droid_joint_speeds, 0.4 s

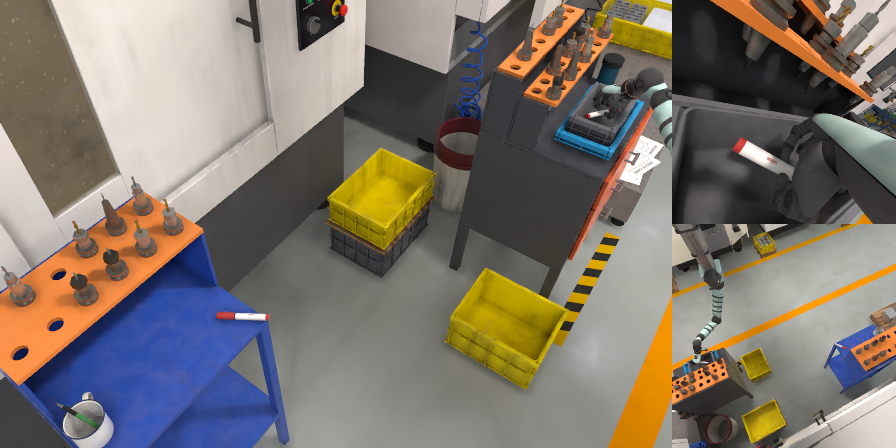R joints 40 31 80 -17 -73 9, 533 -381 68, 1 -2 -100, 86 -52 2, 7, tips 16 30 108, 22 59 109, 5 45 63, -12 43 56, -28 40 51. Torso joints 251. Base. Camera 7 1351 1241, 50 -46 -74, -69 -73 -1

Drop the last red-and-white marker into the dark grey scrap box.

[-0.07, -0.25, 0.63, -0.55, -0.06, 0.24, 0.79, 0.000, -0.021, 0.002, 0.003, 0.027, 0.001, 0.000, -0.001, 0.018, 0.000, -0.003, 0.014, 0.002, -0.007, 0.015, 0.000, 0.000, 0.000, 0.000]
